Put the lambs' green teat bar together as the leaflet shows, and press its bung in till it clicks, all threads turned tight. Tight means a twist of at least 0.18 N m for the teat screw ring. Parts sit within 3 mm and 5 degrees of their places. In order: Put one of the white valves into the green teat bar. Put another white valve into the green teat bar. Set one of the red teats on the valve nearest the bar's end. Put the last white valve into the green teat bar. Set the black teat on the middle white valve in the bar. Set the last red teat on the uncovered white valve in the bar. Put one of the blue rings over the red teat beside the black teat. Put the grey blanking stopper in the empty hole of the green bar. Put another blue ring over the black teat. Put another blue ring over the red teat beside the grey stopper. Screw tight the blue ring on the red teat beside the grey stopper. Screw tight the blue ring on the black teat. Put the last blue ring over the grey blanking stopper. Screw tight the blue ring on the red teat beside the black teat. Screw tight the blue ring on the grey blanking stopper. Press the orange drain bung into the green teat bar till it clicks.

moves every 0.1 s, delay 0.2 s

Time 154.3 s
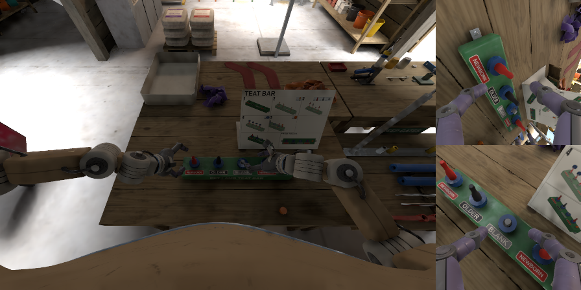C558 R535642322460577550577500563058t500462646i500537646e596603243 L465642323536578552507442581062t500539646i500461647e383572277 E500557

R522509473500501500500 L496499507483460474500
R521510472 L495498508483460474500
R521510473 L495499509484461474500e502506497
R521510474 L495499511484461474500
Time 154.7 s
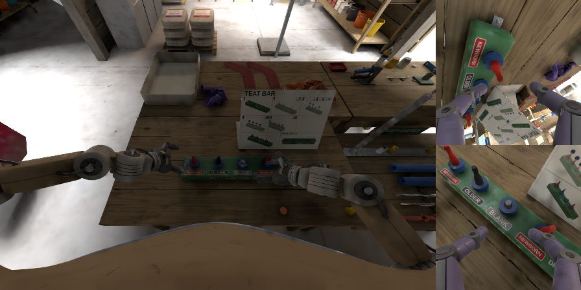C558 R543645313460577550577500564058t500462646i500537646e603600231 L461641326535577554444471577062t500539646i500461647e382575272 E500557

R521511473 L495499513484460473500
R521511473500501500500 L494498513484460473500
R521510473 L493499512485460473500
R520510474 L492499511485460473500
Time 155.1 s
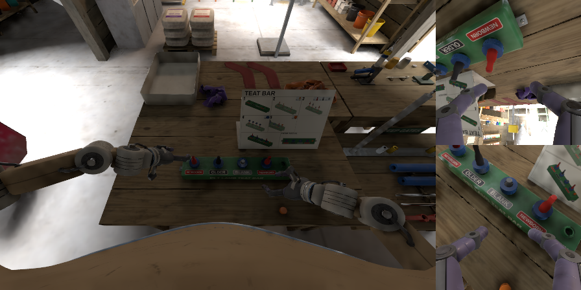C558 R551649302460577550577500563058t500462646i500537646e608595218 L459641331533577555408513537062t500539646i500461647e383578271 E500557

R521510473501501500500 L492499510485460473500
R521511473 L492499508485460473500
R521511473 L492499506486460472500
R520511475 L491499503486461473500e502508490
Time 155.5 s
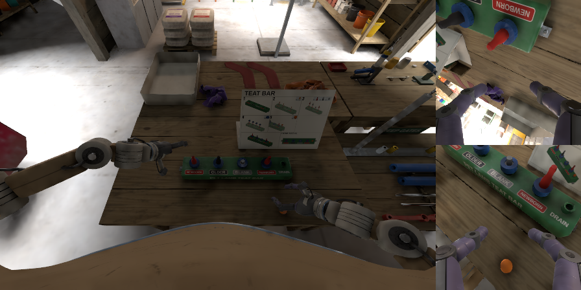C558 R560654292460577550578500562058t500462646i500537646e611589206 L456641336531577556416550478062t500539646i500461647e384582268 E500557

R518511476 L491499502486460472500e502508489
R516512479500501500500 L491499500486460472500e503509488
R510513487 L491500498487460472500
R504512495 L490499497487460472500
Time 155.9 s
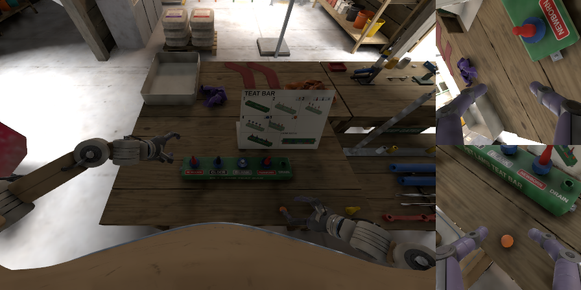C558 R568659282460576551578500562058t500462646i500537646e613582198 L453641339529577557466564431062t500539646i500461647e385586264 E500557

R499507499 L491499496488460472500
L490499494488460472500
L490500492488460471500
L490500491488462472500e505510481
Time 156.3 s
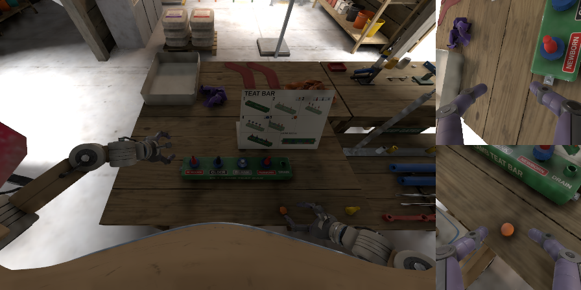C558 R571664279460576551579500561058t500462646i500537646e612582196 L449642338527577558533550420062t500539646i500461647e387591258 E500557

L490500490489464474500e505509482
L491499491490468477500e505508483
L494499493494480486500
L498499497498492495500
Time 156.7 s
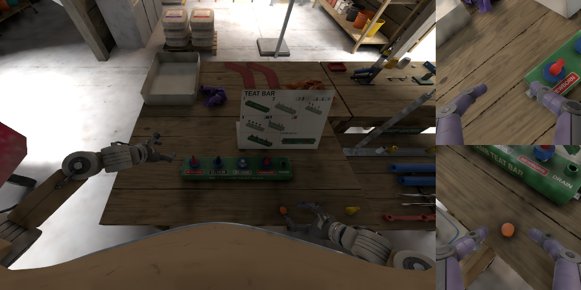C558 R571664279460576551579500561058t500462646i500537646e612582196 L445642335525577559584514447062t500539646i500461647e389595249 E500557

hold
hold
hold
hold
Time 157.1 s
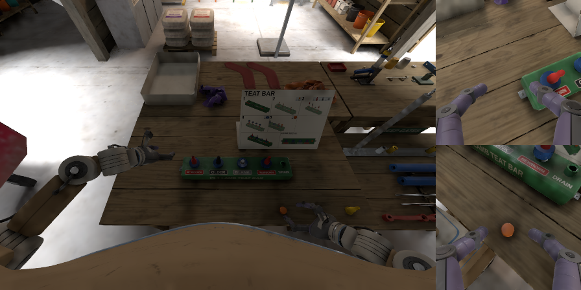C558 R571664279460576551579500561058t500462646i500537646e612582196 L443642333524577560593500463062t500539646i500461647e391597246 E500557

hold
R500499500
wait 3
R497508501t500505500i500495500
R495519504
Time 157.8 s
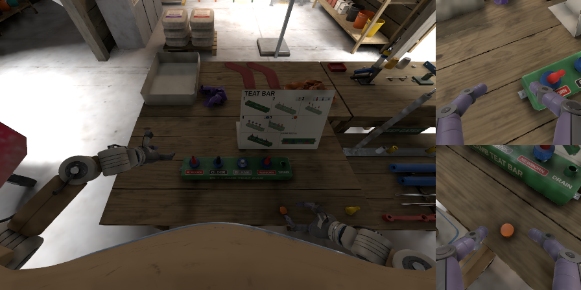C558 R571664279460576551579500561058t500462646i500537646e612582197 L443642333524577560593500463062t500539646i500461647e391597246 E500557

R494526506t500505500i500495500
R494527506t500505500i500495500
R495523505t500505500i500495500
R497517503t500505500i500495500
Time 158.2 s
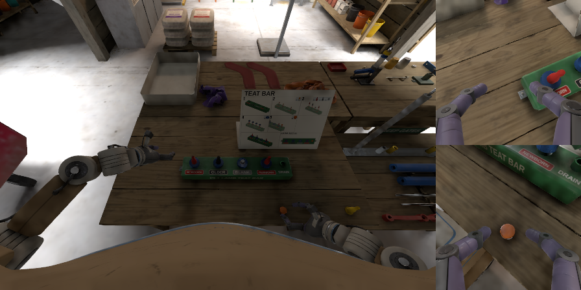C558 R569671281460576551579500562049t500467646i500533646e608587199 L443642333524577560593500463062t500539646i500461647e391597246 E500557

R499509501t500505500i500495500
Rt500505500i500495500
R500499499t500505500i500495500
Rt500505500i500495500
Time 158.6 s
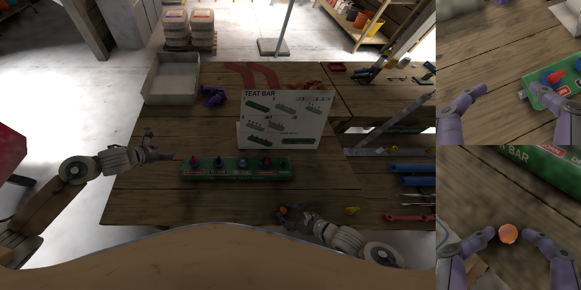C558 R568679282460576551579500562037t500473646i500527646e605591203 L443642333524577560593500463062t500539646i500461647e391597246 E500557

Rt500505500i500495500
Rt500505500i500495500
Rt500501500i500499500
R500497500t500503498i500495498
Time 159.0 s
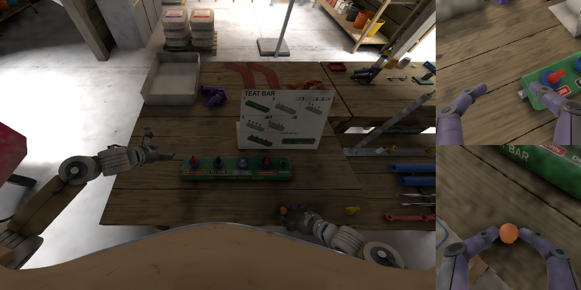C558 R568679282460576551579500561025t500479646i500521646e605591203 L443642333524577560593500463062t500539646i500461647e391597246 E500557

R501488502500501500500t500505498i500491497
R502478508500503500500i500492497
R505472520500505500500t500506499
R509471532500506500500t500506498
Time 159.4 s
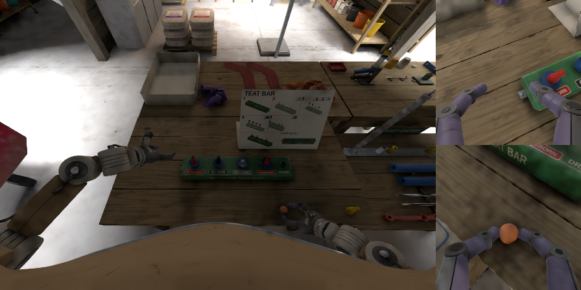C558 R568676283461576551579500561023t500480646i500520646e605591202 L443642333524577560593500463062t500539646i500461647e391597246 E500557

R512474541500507500500i500493498
R512478545500506500500
R512481546500506500500
R513482546500506500500
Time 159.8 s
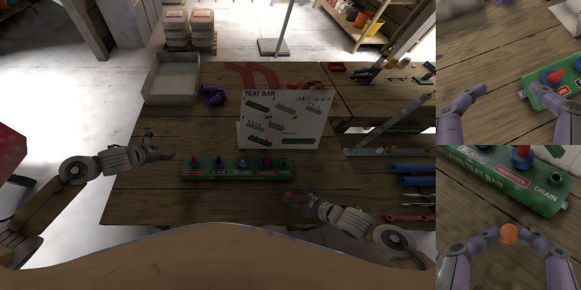C558 R572666297466577554585500553022t500481646i500520646e608591206 L443642333524577560593500463062t500539646i500461647e391597246 E500557

R511484544501506500500
R509487541501506500500
R505493534500504500500
R501499525
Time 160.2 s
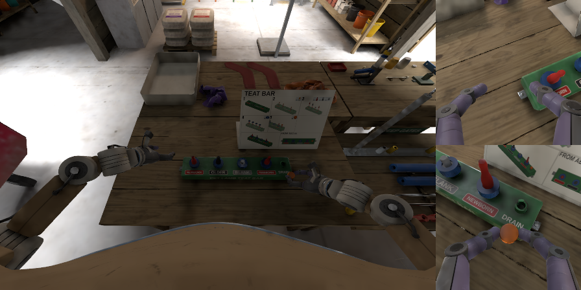C558 R577659316470576557589500546022t500481646i500520646e610595220 L443642333524577560593500463062t500539646i500461647e390597246 E500557

R499501513
R499500504
hold
hold
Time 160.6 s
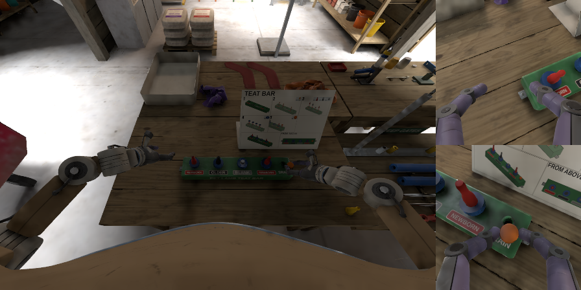C558 R577659325472577558590500544022t500481646i500520646e608597229 L443642333524577560593500463062t500539646i500461647e390597246 E500557

R496501506
R493503513e495503515
R491503515e494504517
R493503511e495503512
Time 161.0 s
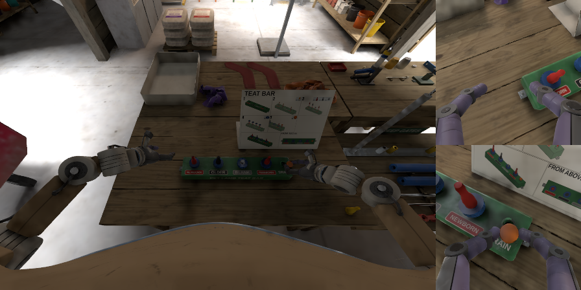C558 R576660327472576558590500544022t500481646i500520646e608597231 L443642333524577560593500463062t500539646i500461647e390597246 E500557

R496504505
R499504501
R500504499
R500503499
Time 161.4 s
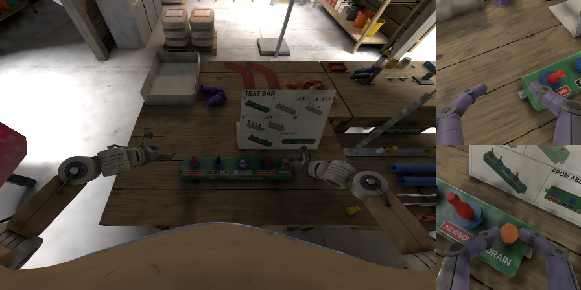C558 R574662331472577558590500544022t500481646i500520646e606599235 L443642333524577560593500463062t500539646i500461647e390597246 E500557

R500502499
hold
hold
hold
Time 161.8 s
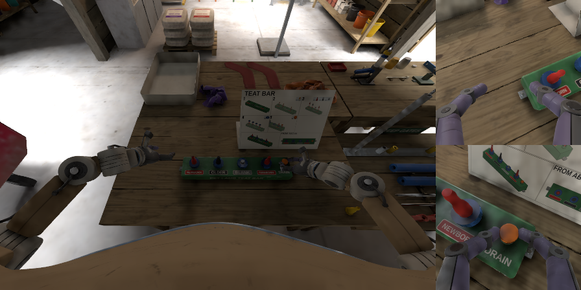C558 R574663331472576558590500544022t500481646i500520646e605599236 L443642333524577560593500463062t500539646i500461647e390597246 E500557

Rt500514495i500479492
R500501499500501501500t500527487i500462480
R500503499t500537477i500450464
R500506499
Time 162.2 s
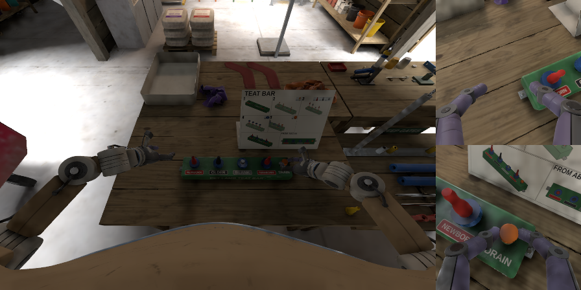C558 R574663331472576558590500544021t500481646i500519646e605599236 L443642333524577560593500463062t500539646i500461647e391597246 E500557

R500508499
R501509498i500450464
R502511497
R502513497
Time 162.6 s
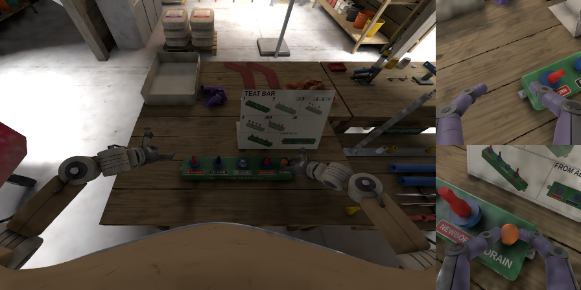C558 R574665332471576559590501543019t500483645i500519646e605599236 L443642333524577560593500463062t500539646i500461647e391597246 E500557

R502512497
hold
R502506497 L501498500
R502502498
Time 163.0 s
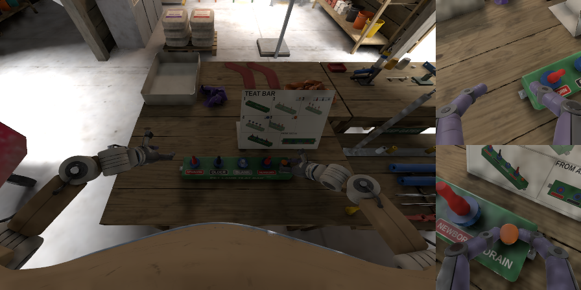C558 R575666332471575559590500544019t500483645i500519645e604600237 L444642334524577560593500463062t500539646i500461647e391597247 E500557

R501500499
R501498499
R501497499500500500500
hold
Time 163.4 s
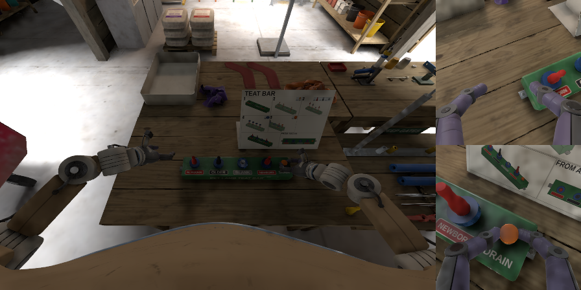C558 R574666331471576558590500544019t500483645i500519645e604600236 L443642333524577560593500463062t500539646i500461647e391597246 E500557

hold
R501498499500501500500t500528485i500460476 L497498495
R501498499500502500500t500510496i500484494 L495497491
Rt500499500i500501500 L492497487
R501497498t500497500i500503500 L490497484
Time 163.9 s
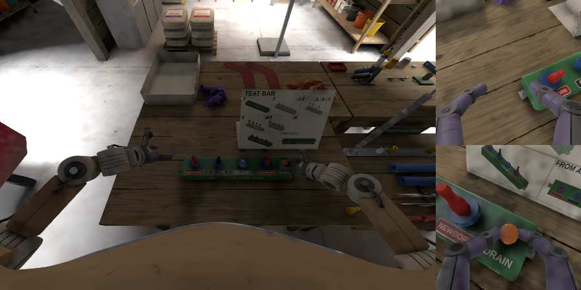C558 R574666331472576558590500543019t500483645i500519645e604600236 L443642333524577560593500463062t500539646i500461647e390596245 E500557

R503490493t500496500i500505500 L487496482
R506481487t500483500i500517500 L486495480
R509470480t500483501i500516501 L487495481
R511464475t500488501 L489496484
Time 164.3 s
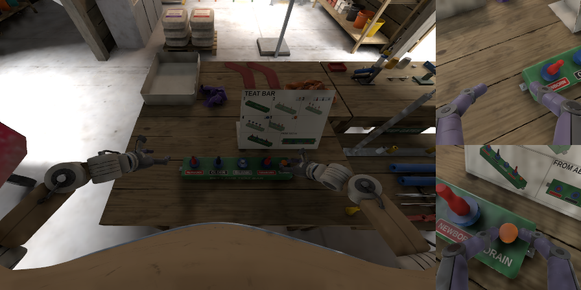C558 R575664330473576559591500542027t500478645i500522646e604599234 L439641327524577560593500463062t500539646i500461647e386594240 E500557

R512462473 L491497488
R512463473500499500500 L494498491
R509469477 L497499494
R506478483e517483489
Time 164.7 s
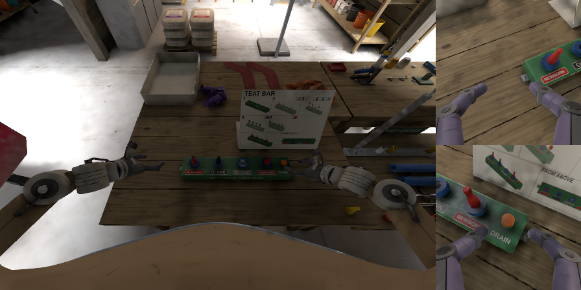C558 R579651321473576559591500542058t500462646i500537647e612594226 L434640321524577560593500463062t500539646i500461647e380591235 E500557

R504487490 L499499499
hold
hold
hold
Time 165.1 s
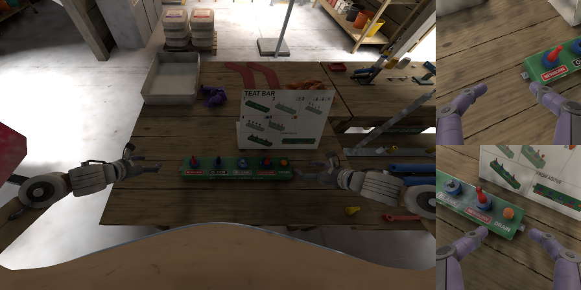C558 R582642314473576559590500543059t500462646i500537647e619587221 L433639320524577560593500463062t500539646i500461647e380590233 E500557

R499499499
hold
hold
hold
